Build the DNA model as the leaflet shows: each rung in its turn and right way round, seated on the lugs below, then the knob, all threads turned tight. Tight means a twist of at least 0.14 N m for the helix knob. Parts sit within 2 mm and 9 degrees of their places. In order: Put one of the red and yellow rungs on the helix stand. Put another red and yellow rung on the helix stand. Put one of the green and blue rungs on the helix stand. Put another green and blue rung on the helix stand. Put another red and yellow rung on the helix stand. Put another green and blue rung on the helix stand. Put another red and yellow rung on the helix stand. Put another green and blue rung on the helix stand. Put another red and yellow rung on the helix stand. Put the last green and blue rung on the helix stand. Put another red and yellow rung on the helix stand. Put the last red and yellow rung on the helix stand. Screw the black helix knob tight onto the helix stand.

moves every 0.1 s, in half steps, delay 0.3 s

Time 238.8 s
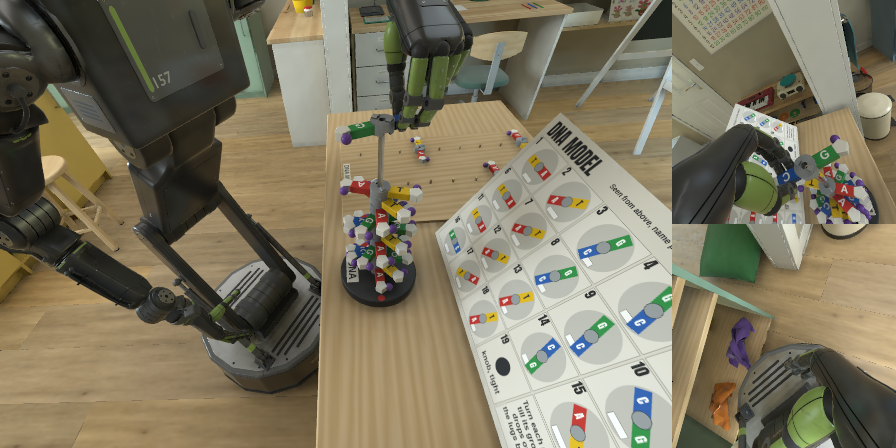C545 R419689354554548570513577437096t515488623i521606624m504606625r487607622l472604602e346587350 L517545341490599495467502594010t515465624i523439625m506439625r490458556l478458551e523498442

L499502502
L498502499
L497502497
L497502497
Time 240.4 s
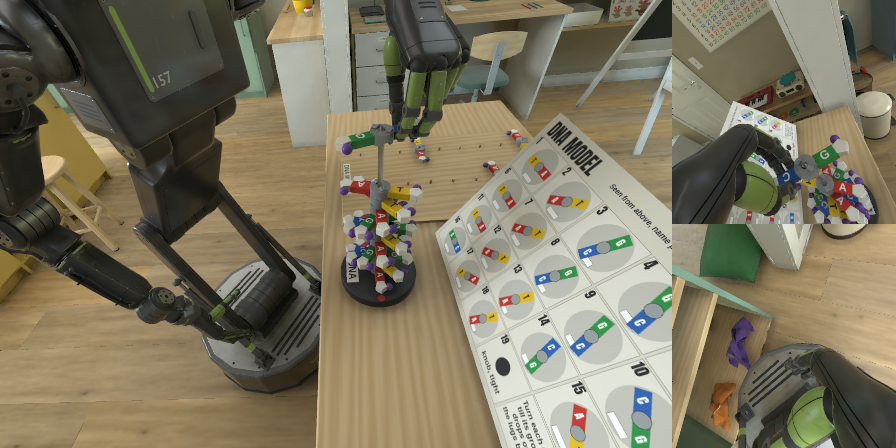C545 R419689354554547570513577437096t515488623i521606624m504606625r487607622l472604602e346587350 L517549341490599495467502594010t514465624i524440625m506439625r490457556l478458551e524499442

hold
hold
L500502503
L499520502
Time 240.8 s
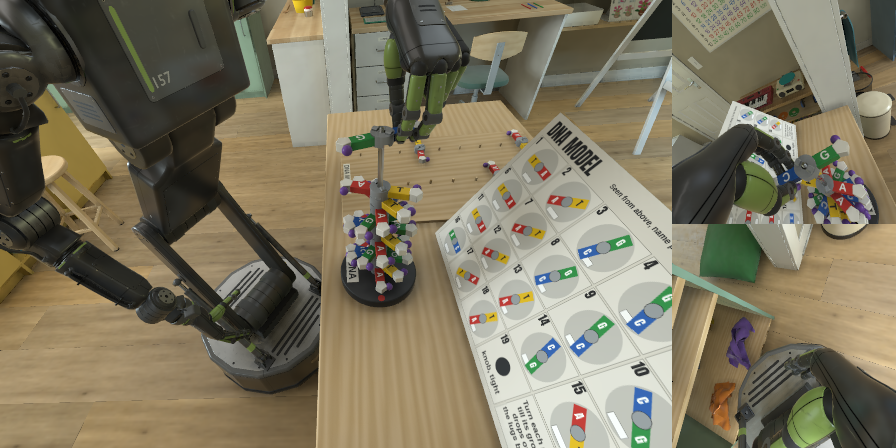C545 R419689354554548570513577437096t515488623i521606624m504606625r487607622l472604602e346587350 L517549340490599495467502594010t514465624i524440625m506439625r490457556l478458551e524500442

L500540500500502500500e503510497
L500554500502504501500
L500558500500506500500
L500550500500504500500
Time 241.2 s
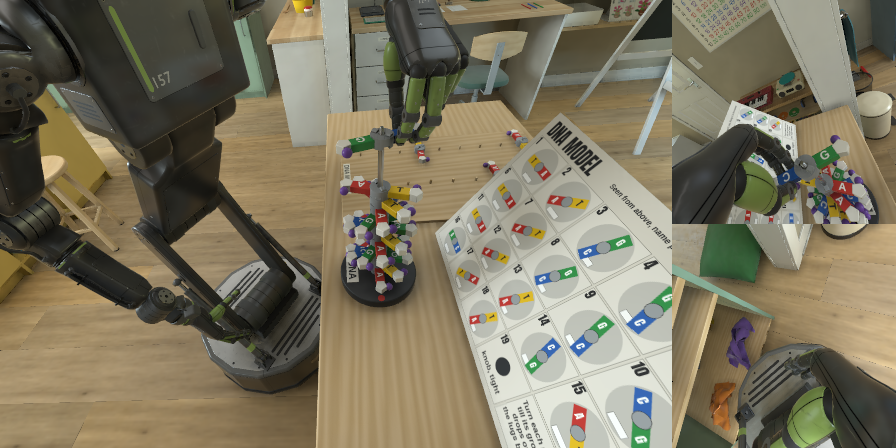C545 R419689354554547570513577437096t515488623i521606624m504606625r487607622l472604602e346587350 L516552341490599495467502594010t514465624i524440625m506439625r490457556l478458551e524501442

L500536500
L499522502
L499512504500496500500
L499506504500490500500
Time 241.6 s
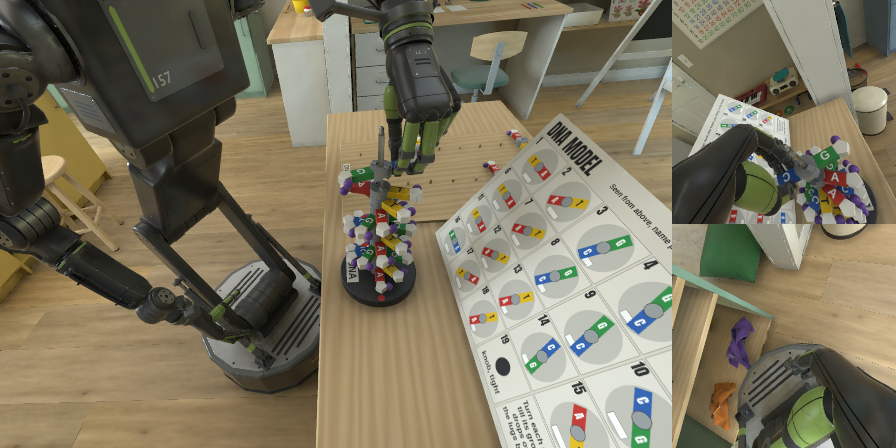C545 R419689354554548570513577437096t515488623i521606624m504606625r487607622l472604602e346587350 L516563340490599496470501595010t514465624i524440625m506439625r490457556l478458551e525505441

L499502504500488500500
L499500504500488500500
L499500504500492500500
L500500500500502500500
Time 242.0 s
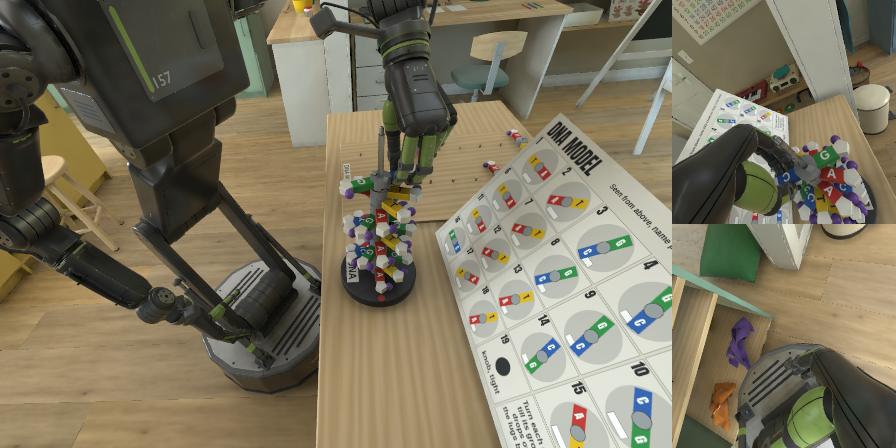C545 R419689354554548570513577437096t515488623i521606624m504606625r487607622l472604602e346587350 L516567341490599495467501594010t514465624i524440625m506439625r490457556l478458551e525507441

L501500498500510500500
L501498498500510500500
hold
hold
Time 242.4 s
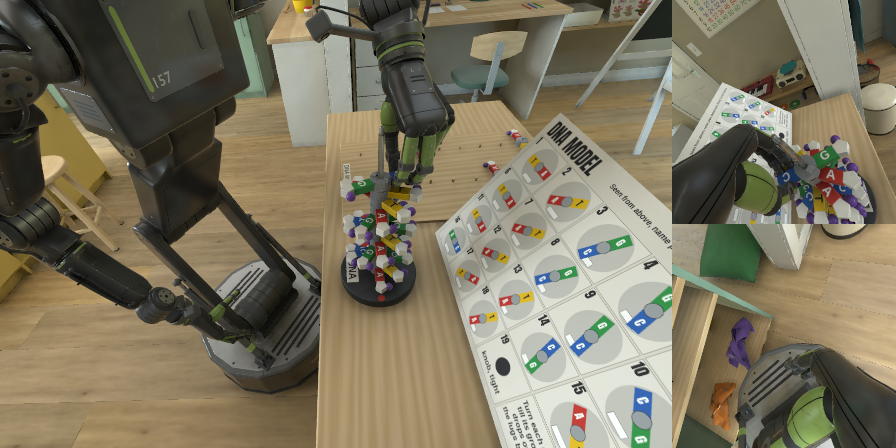C545 R419689354554547570513577437096t515488623i521606624m504606625r487607622l472604602e346587350 L516567341490599495463501593010t514465624i524440625m506439625r490457556l478458551e525507441

Lt501486495i498508497m500508496
Lt500495499i499503499m500503499
Lt500501500i500499500m500499500
Lt500503500i501497500m500497500
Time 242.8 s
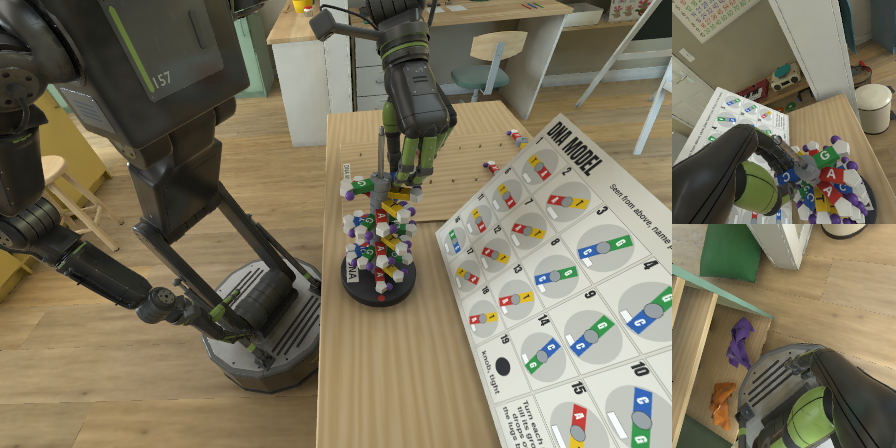C545 R419689354554547570513577437096t515488623i521606624m504606625r487607622l472604602e346587350 L516567340490599495467501594010t514465624i524440625m506439625r490457556l478458551e525507441

Li500497500m500496500
hold
Lt500502500m500499500r500501502l500501502
Li500499500r501503504l500501503
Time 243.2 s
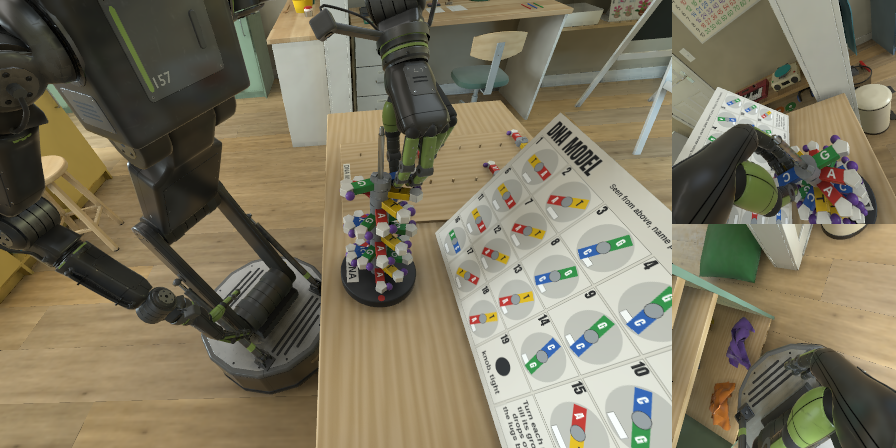C545 R419689354554548570513577437096t515488623i521606624m504606625r487607622l472604602e346587350 L516567341490599495467501594015t514468624i524438625m506438625r490457556l478458551e525507441

L499496502t501506500i500495500m500496500r500502506l501502506
L503478503r500500504l501501503
L509458505500498500500r500500503e495474506
L526446512500490500500t500502500r500500502l500500502
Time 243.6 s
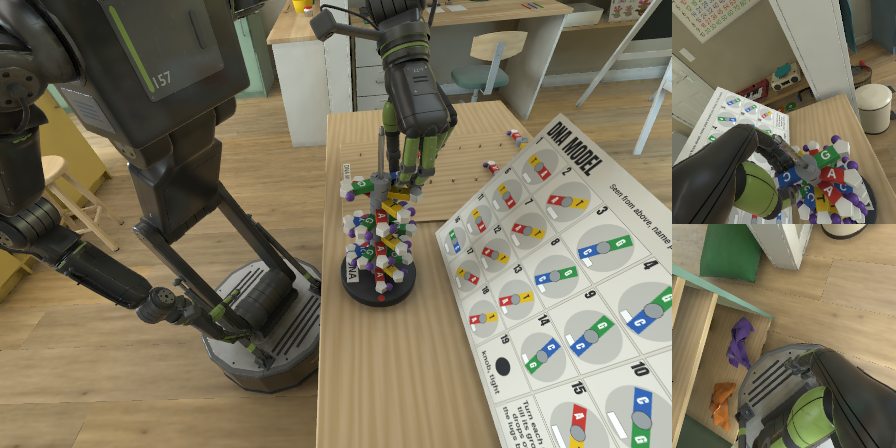C545 R419689354554548570513577437096t515488623i521606624m504606625r487607622l472604602e346587350 L517567341490599495467501594019t514470624i524436625m506435625r490459558l478459552e525507441

L544444523501482498500r500500502
L557462544501472498500r500500502
L562488565500468500500r500500502l500500501
L559514581500466500500e493504568
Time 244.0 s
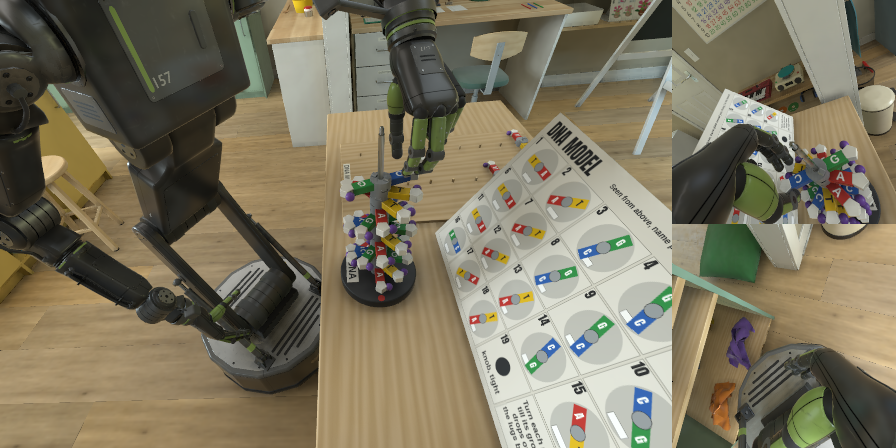C545 R419689354554547570513577437096t515488623i521606624m504606625r487607622l472604602e346587350 L519560342490599495464501593029t515475624i524431625m506431625r490460563l478460556e525503443

L554530590500466500500l501500501e491510571
L550536592500466500500
L549540590501468498500
L547540589501468498500l500501501
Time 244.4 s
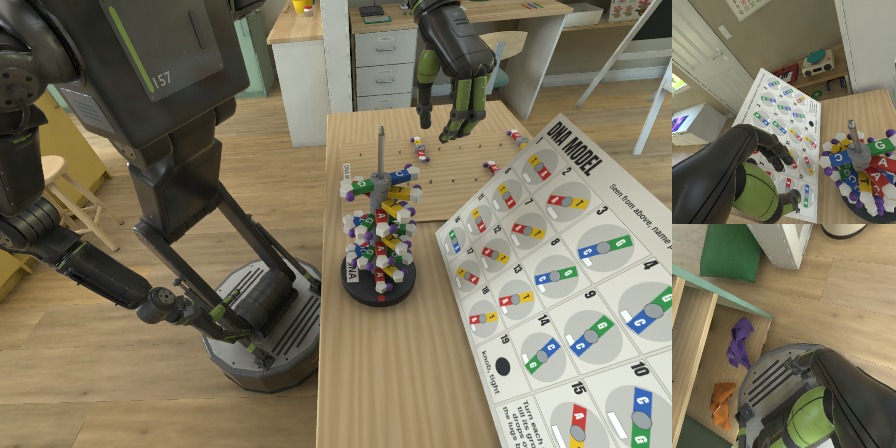C545 R419689354554548570513577437096t515488623i521606624m504606625r487607622l472604602e346587350 L534558356492599493441501581029t515475624i524431625m506431625r490459566l478460558e523502458

L549540590502470501500
L549538590502472501500e477518560
L549540590501472498500
L547538589501474498500
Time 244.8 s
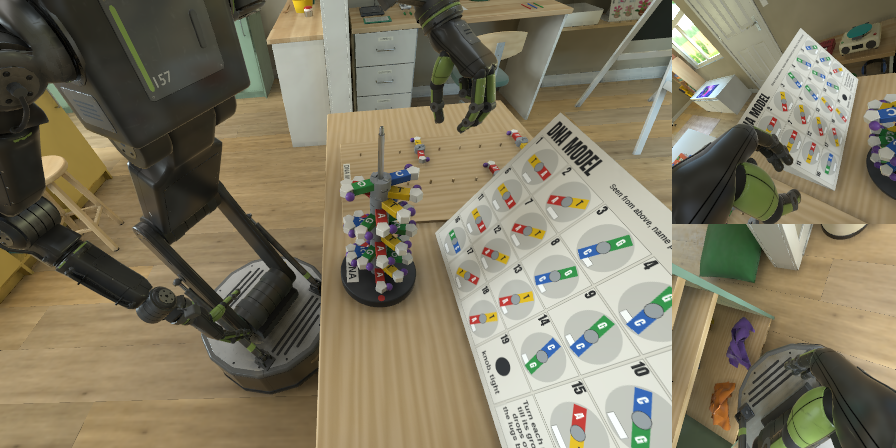C545 R419689354554548570513577437096t515488623i521606624m504606625r487607622l472604602e346587350 L544565373494599492425501567029t515475624i524431625m506431625r490459566l479460559e521507470

L546538588501474498500
L544536581501470498500
L540532572502466501500
L539530568502462501500
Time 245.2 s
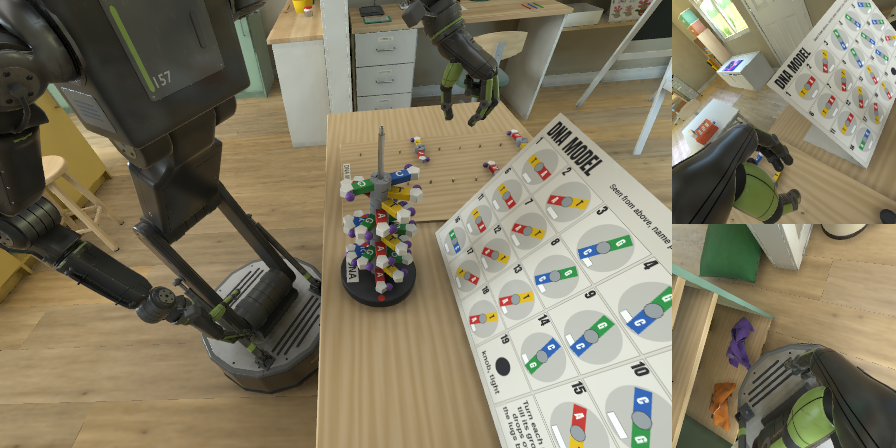C545 R419689354554548570513577437096t515488623i521606624m504606625r487607622l472604602e346587350 L554574393495599491413501550029t515475624i524431625m506431625r490459566l479461560e516512482

L537530570501462498500e487506518
L540532572501462498500
L542532574500462500500
L542534577502462501500
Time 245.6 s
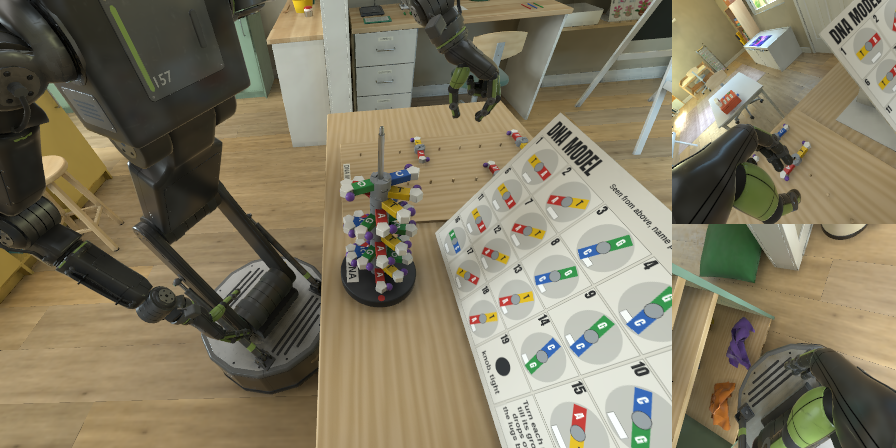C545 R419689354554548570513577437096t515488623i521606624m504606625r487607622l472604602e346587350 L564581409497599490404500527029t515475624i524431625m506431625r490459566l479461560e512517489

L541534578503462500500
L542532577501462498500
L540532575501464498500
L536528566500470500500e501504496
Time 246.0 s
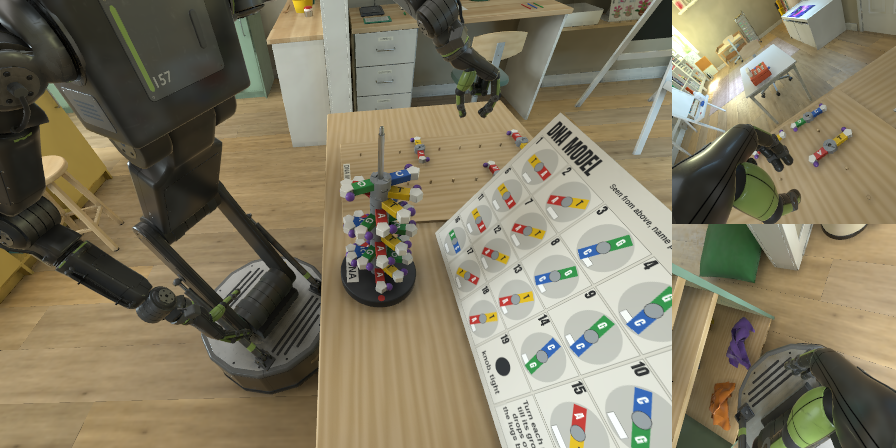C545 R419689355554548570513577437096t515488623i521606624m504606625r487607622l472604602e346587350 L573589425500600490400500499029t515475624i524431625m506431625r490459566l479461560e509519492

L526520549500478500500e504502493
L516508524501488498500e504500495
hold
hold
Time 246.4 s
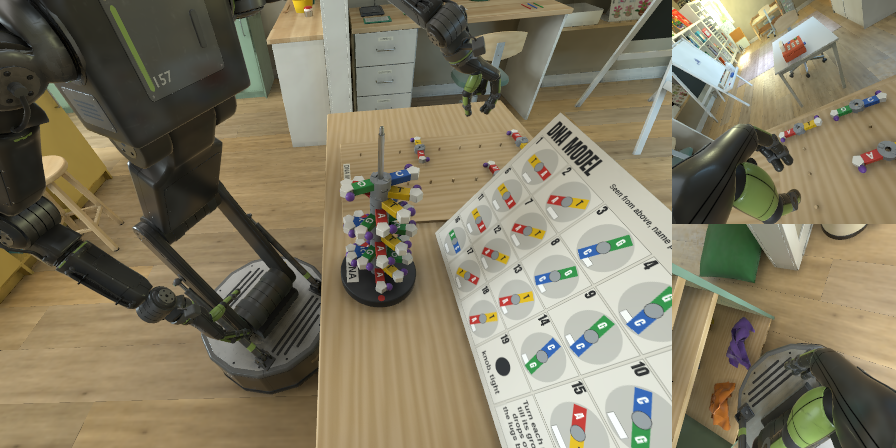C545 R419689355554548570513577437096t515488623i521606624m504606625r487607622l472604602e346587350 L582596441502600491404500473029t515475624i524431625m506431625r490459566l479461560e509521493

hold
hold
hold
L498498496
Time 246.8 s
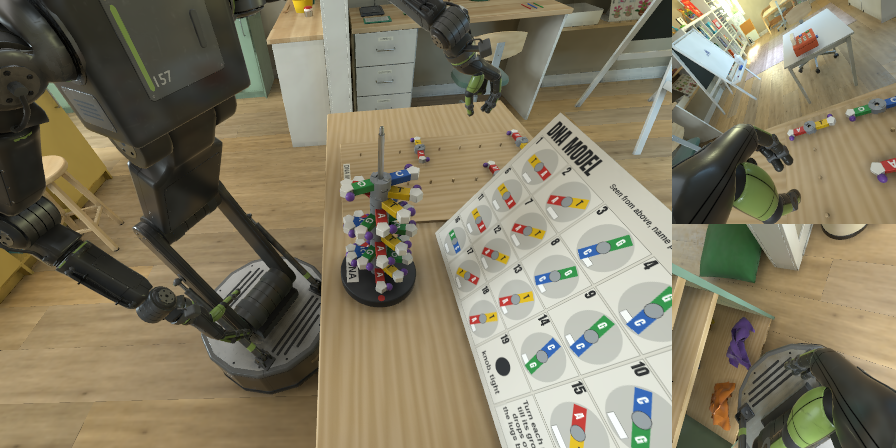C545 R419689354554548570513577437096t515488623i521606624m504606625r487607622l472604602e346587350 L584598445503600492405500468029t515475624i524431625m506431625r490459566l479461560e510521492

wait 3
B499501495
B497504482
B494508464
B491512448
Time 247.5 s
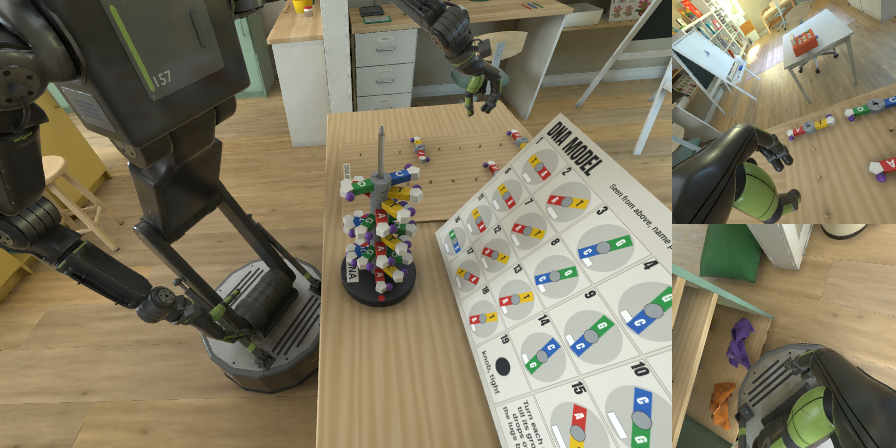C545 R419689354554548570513577437096t515488623i521606624m504606625r487607622l472604602e346587350 L584598444503600492405500468029t515475624i524431625m506431625r490459566l479461560e510521492

B489514440
B490514441
B491512450
B494508465
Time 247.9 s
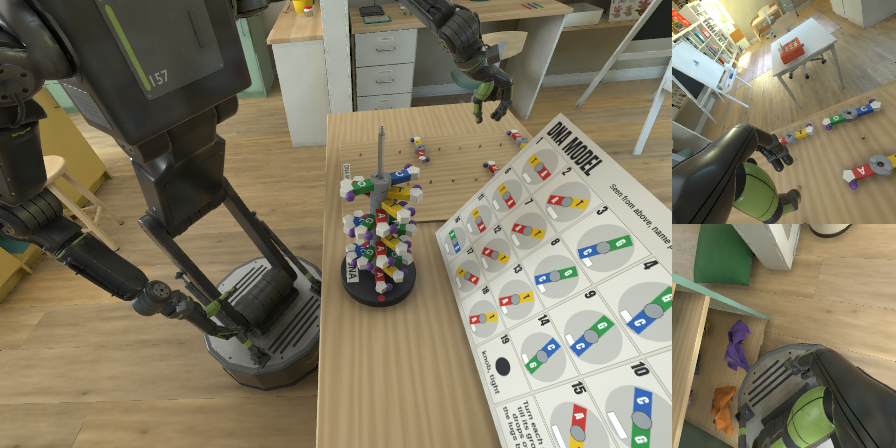C545 R413689358562548563506577436096t515488623i521606624m504606625r487607622l472604602e339587365 L588598428502600491402500480029t515475624i524431625m506431625r490459566l479461560e521521483

B497503483
hold
hold
hold
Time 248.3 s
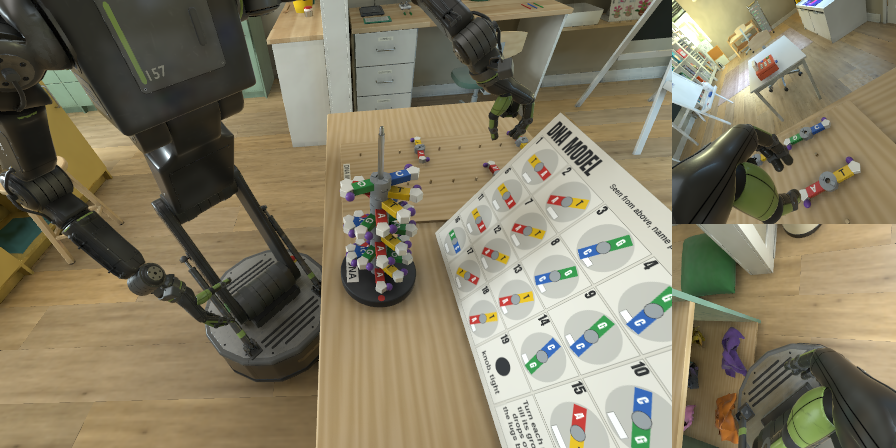C545 R407689365569548554497577436096t515488623i521606624m504606625r487607622l472604602e335587378 L589598411501600491400500493029t515475624i524431625m506431625r490459566l479461560e529521475

hold
hold
hold
hold
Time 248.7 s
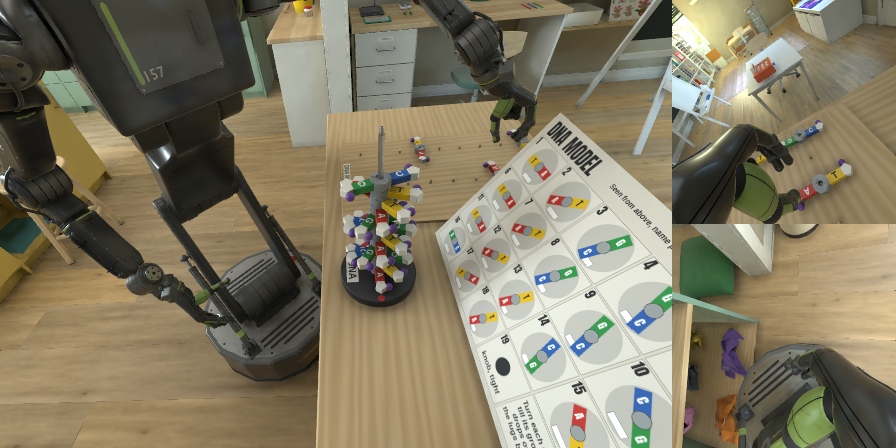C545 R407689364569548554497577436096t515488623i521606624m504606625r487607622l472604602e335587377 L589598410501600491400500493029t515475624i524431625m506431625r490459566l479461560e529521475

hold
L498514499
L499530502
L500542503
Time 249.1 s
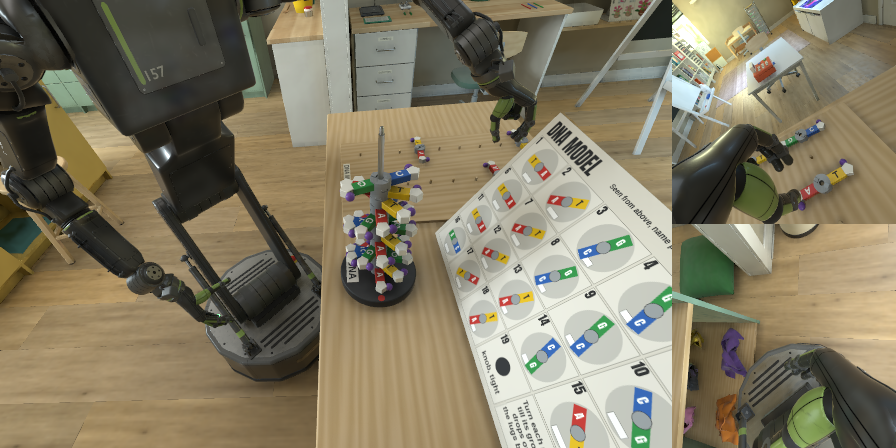C545 R407689364569548554497577436096t515488623i521606624m504606625r487607622l472604602e335587377 L589598410501600491400500493029t515475624i524431625m506431625r490459566l479461560e529521475

L500544503
L499538502
L497526500
L498512499
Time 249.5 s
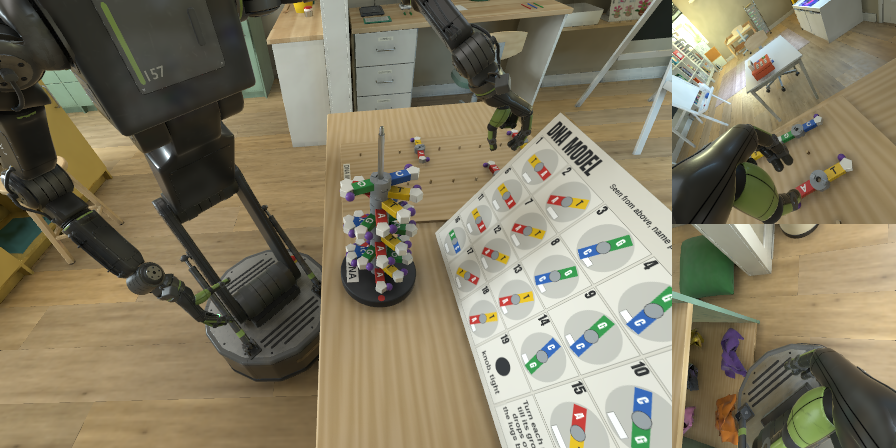C545 R407689364569548554497577436096t515488623i521606624m504606625r487607622l472604602e335587377 L590606411501600491400500493029t515475624i524431625m506431625r490459566l479461560e530523472

hold
hold
hold
L499514502
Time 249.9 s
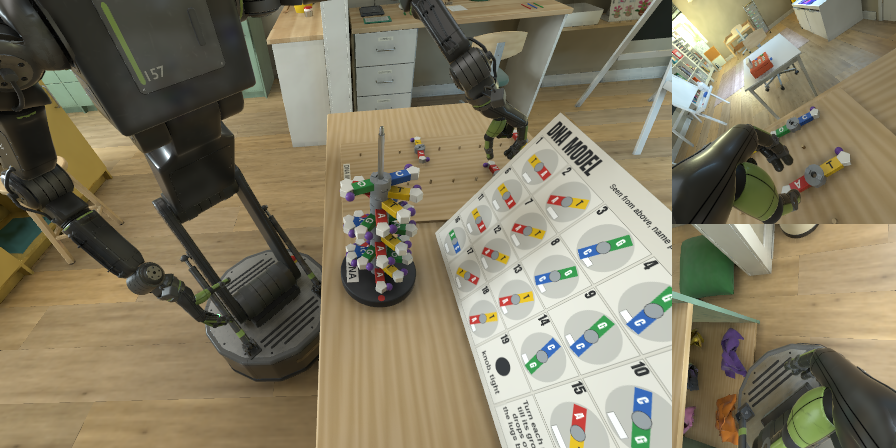C545 R407689364569548554497577436096t515488623i521606624m504606625r487607622l472604602e335587377 L589610411501600491400500493029t515475624i524431625m506431625r490459566l479461560e530524471

L499532502502498501500
L499538502
L500530500
L498524499
L498520499
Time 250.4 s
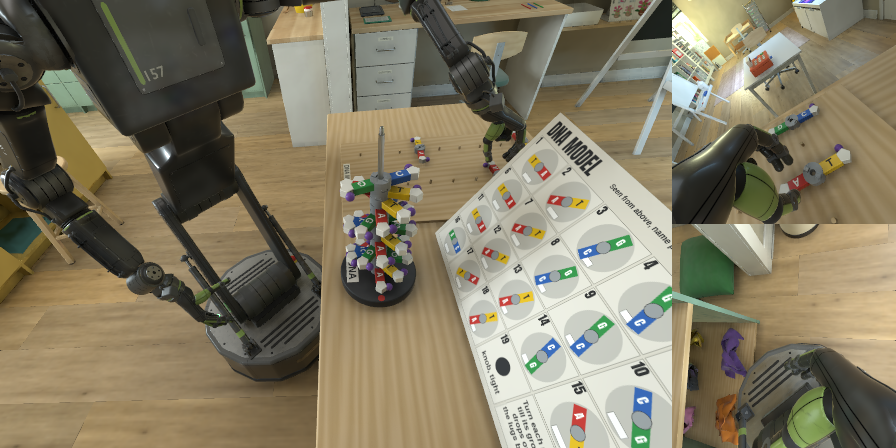C545 R407689364569548554497577436096t515488623i521606624m504606625r487607622l472604602e335587377 L589614411500600491400500492029t515475624i524431625m506431625r490459566l479461560e531526470

L498512499e504502490
L498502499e502496494
hold
Lt500494500i500506500m500505500
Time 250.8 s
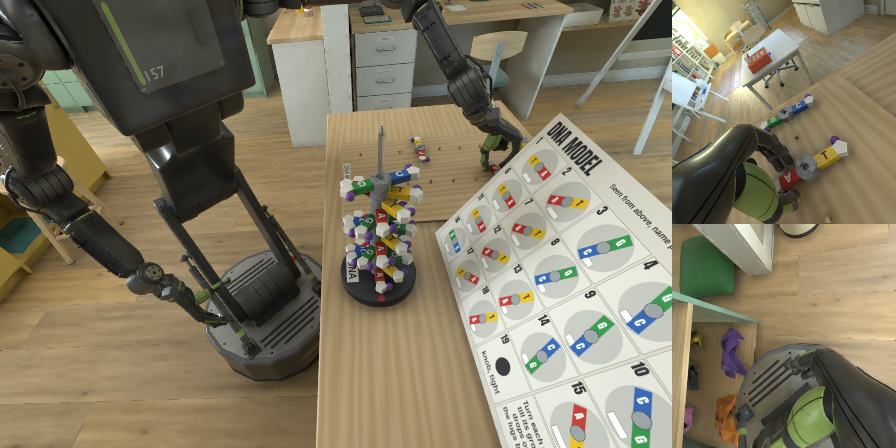C545 R407689364569548554497577436096t515488623i521606624m504606625r487607622l472604602e335587377 L589620411500600492400499492029t515475624i524431625m506431625r490459566l479461560e531528467

Lt500488500i500512500m500511500
Lt500493500i500506500m500506500
Lt501494499i499503499m500503499l500500499
Lt501487496i499506498m500505498r500500497l501500498
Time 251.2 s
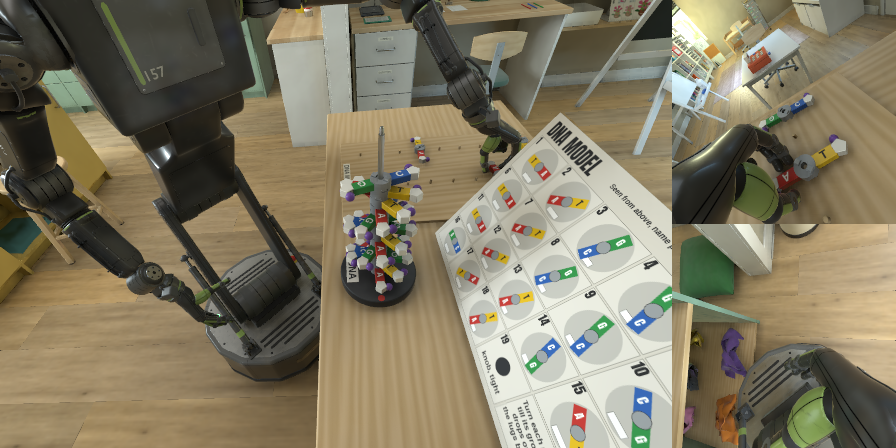C545 R407689364569548554497577436096t515488623i521606624m504606625r487607622l472604602e335587378 L589620411500600492400500492027t515474624i524433625m506432625r490459566l479461560e532528467

Lt502480492i498510496m500509496l501500497
L498496499t502482493r500500497
L498482499t502482493i498511496m499510496r500500497l501500497
L498464499r500500497
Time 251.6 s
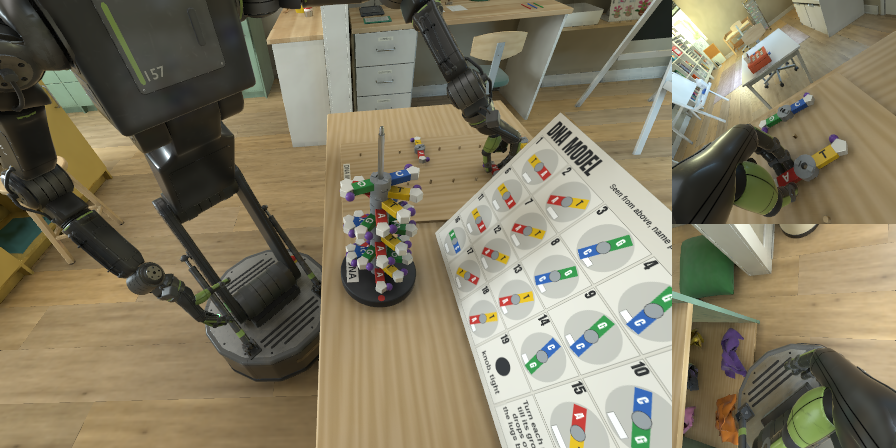C545 R407689364569548554497577436096t515488623i521606624m504606625r487607622l472604602e335587378 L589620411500600492400500492012t515466624i524439625m506439625r490460565l479461559e532528467

L494440495r500500497l500499498
L485424487500504500500r500500497l500500498
L471418472500510500500
L457420457500516500500r500499498l500499498
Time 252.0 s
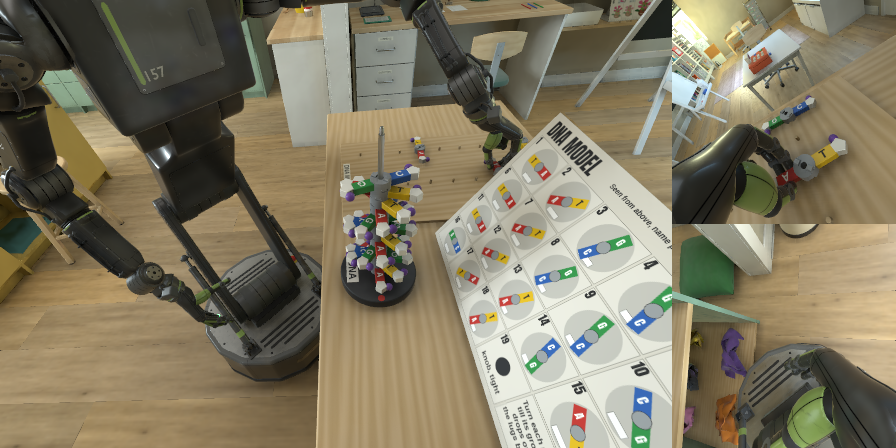C545 R407689364569548554497577436096t515488623i521606624m504606625r487607622l472604602e335587378 L589616411500600492400500492010t515465623i523440625m506440625r490460561l479461555e531525470

L448422447500520500500e494478510
L447424445500520500500e496478505
L445426444500520500500r499499499l500499499e499478502
L444428446500520500500e500478497
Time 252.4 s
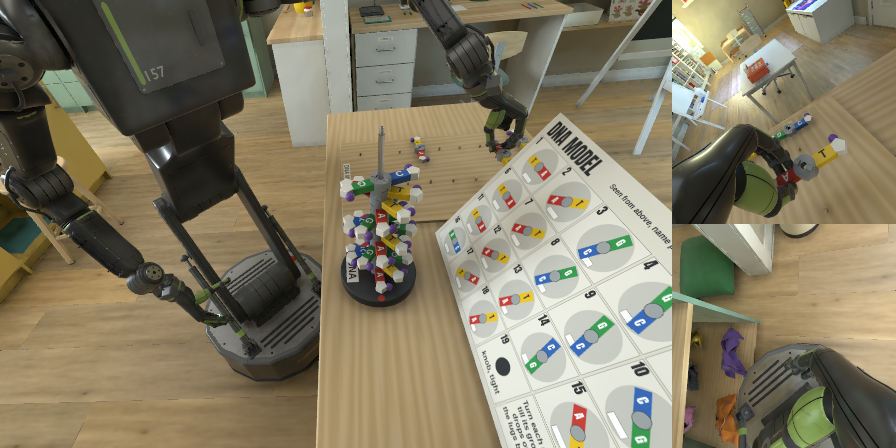C545 R407689364569548554497577436096t515488623i521606624m504606625r487607622l472604602e335586377 L582599405500600492400500500010t515465624i523440625m506440625r490459558l479460552e529521475

L445426444499522502500e502478491
L447428445502520501500r500499499
L445426444502518501500
L444426446500518500500
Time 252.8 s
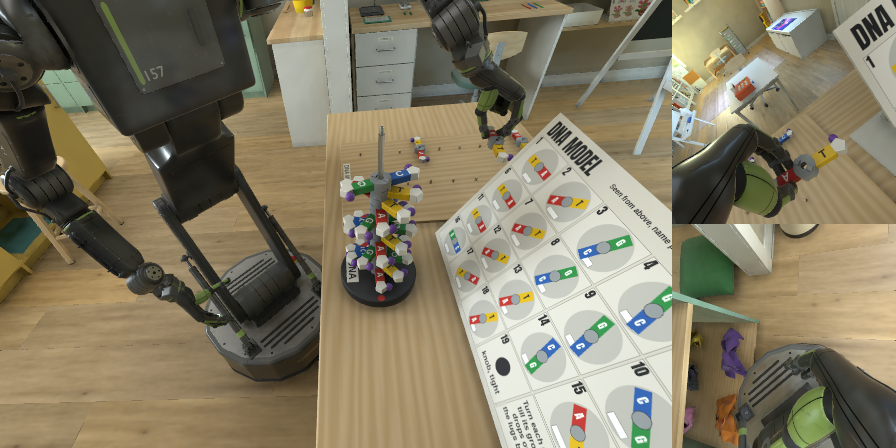C545 R407689364569548554497577436096t515488623i521606624m504606625r487607622l472604602e335587377 L572585395500600491401501514010t515465624i523440625m506440625r490458557l478459551e529517474

L444426446500516500500
L445428444499514502500
L445428444499514502500
L444426446502514501500e506458457
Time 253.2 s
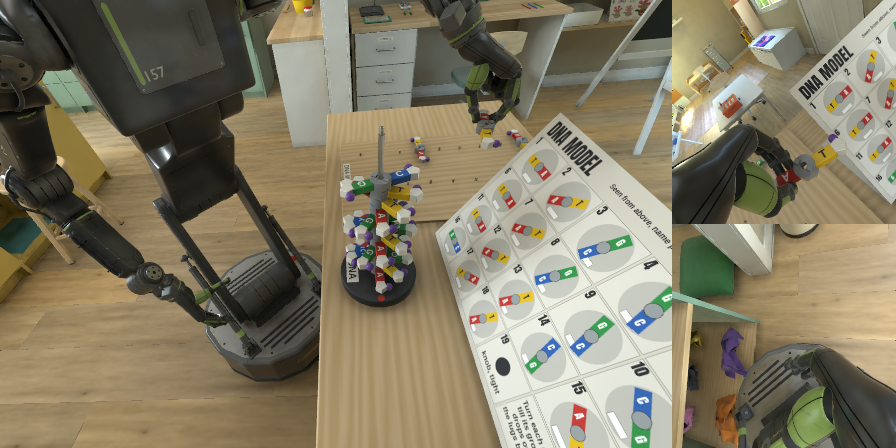C545 R407689364569548554497577436096t515488623i521606624m504606625r487607622l472604602e335587378 L559567382498600492404501529010t515465624i523440625m506440625r490458556l478459551e530511469

L442426444502514501500e504456453
L442432441500514500500e502458449
L439442439500514500500e501462445
L436452436500514500500t501482494i499510497e499464441
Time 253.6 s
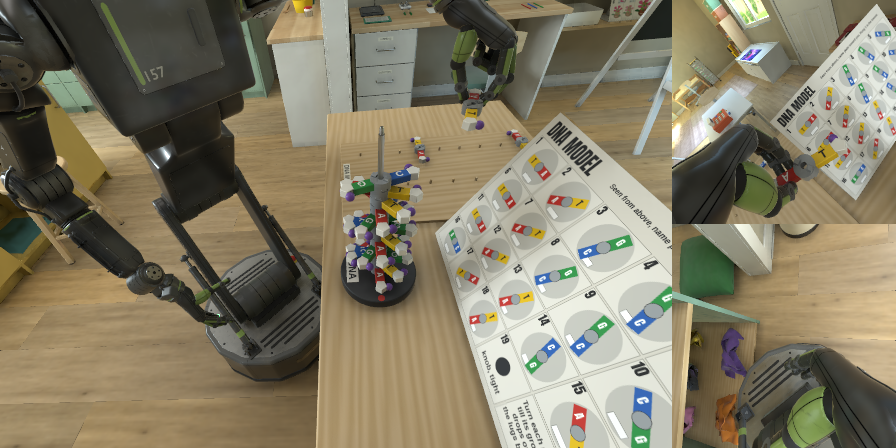C545 R407689364569548554497577436096t515488623i521606624m504606625r487607622l472604602e335587378 L549554372497600492407500538010t515465624i523440625m506440625r490458556l478459551e531506462

L436466436500514500500e497470436
L438480438500512500500e496476438
L438492440499512502500e494482437
L441500443499512502500e493488438
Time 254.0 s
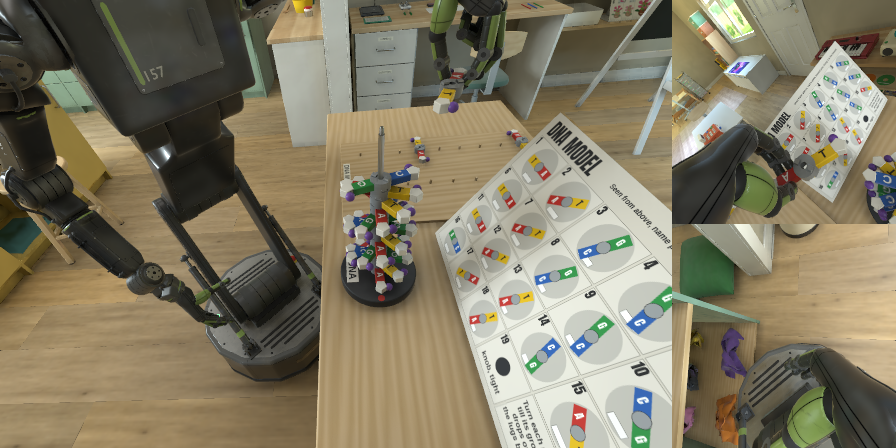C545 R407689364569548554497577436096t515488623i521606624m504606625r487607622l472604602e335587377 L536542360496600493412500547011t515465624i523440625m506440625r490458556l478459551e531497450

L451504452500510500500e492490448
L464506466500506500500
L479502482
hold
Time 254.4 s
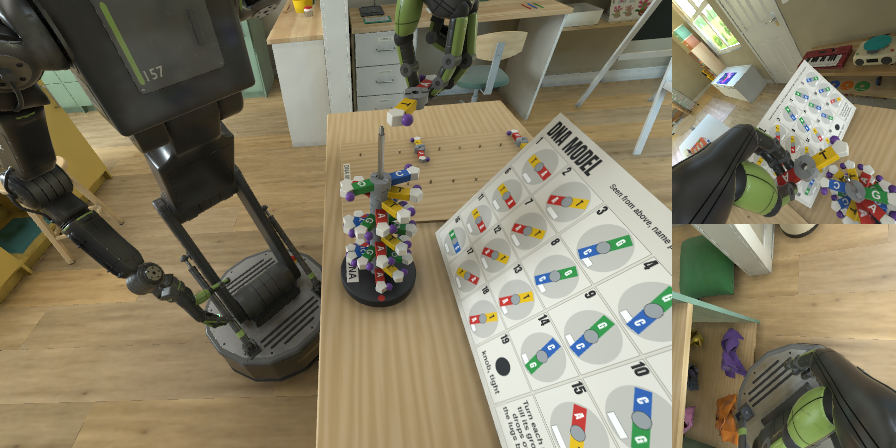C545 R407689364569548554497577436096t515488623i521606624m504606625r487607622l472604602e335586377 L522539347495600493416500555011t514466624i524440625m506440625r490458556l478459551e530493437

hold
hold
hold
hold
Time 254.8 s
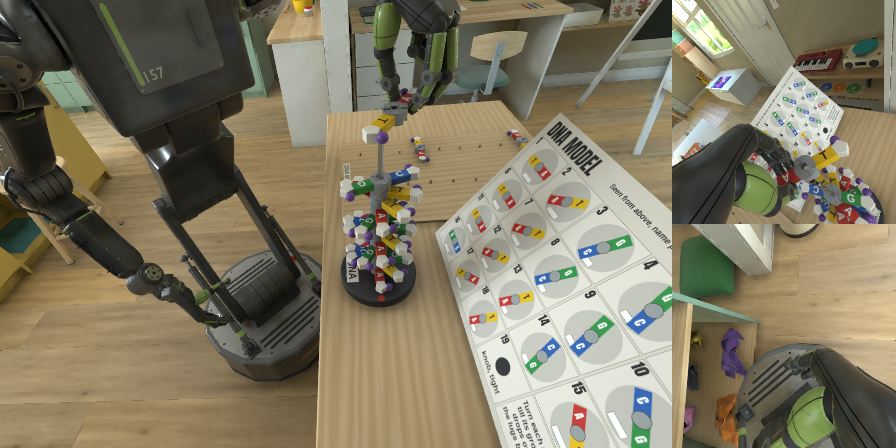C545 R407689364569548554497577436096t515488623i521606624m504606625r487607622l472604602e335587378 L517540342495600493418500557011t514466624i524440625m506440625r490458556l478459551e529492431

L500498503
hold
hold
hold
L499500502498502499500
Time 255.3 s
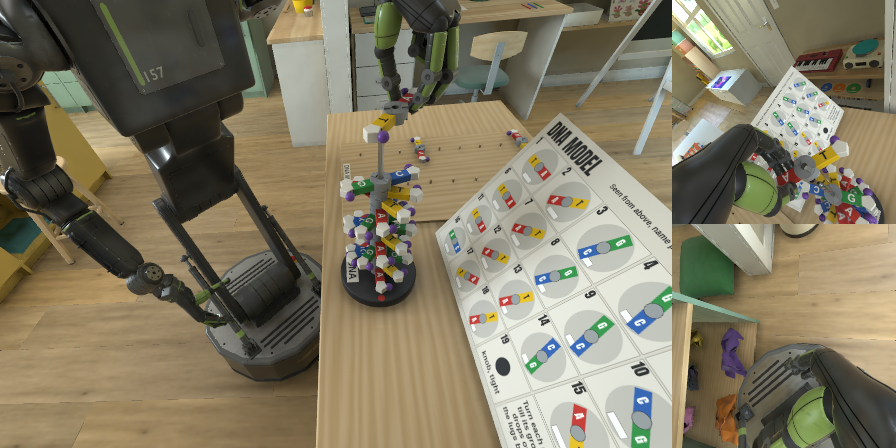C545 R407689364569548554497577436096t515488623i521606624m504606625r487607622l472604602e335587378 L517540342495600493418500557011t514466624i524440625m506440625r490458556l478459551e529492431

L495502503
L490504505498502499500
L490504505497502500500
L490504505496502499500
L490502505
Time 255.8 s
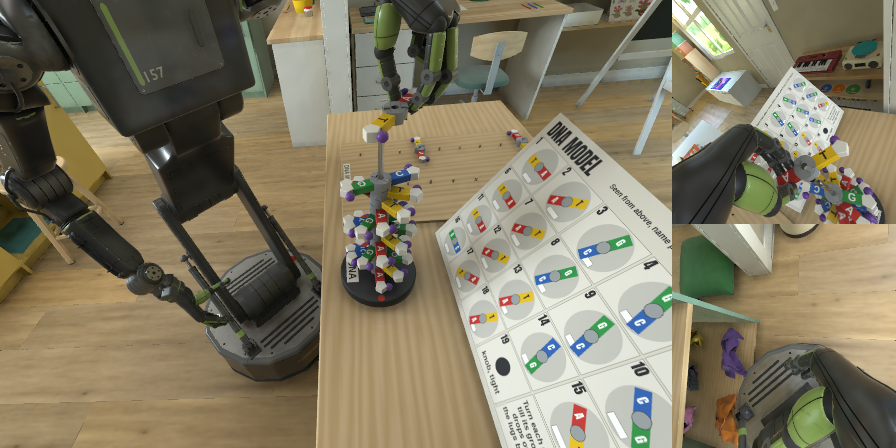C545 R407689364569548554497577436096t515488623i521606624m504606625r487607622l472604602e335587378 L517541343495600493419501558011t514466624i524440625m506440625r490458556l478459551e529492432

L490504505
L492506503
L495508503
L497508503
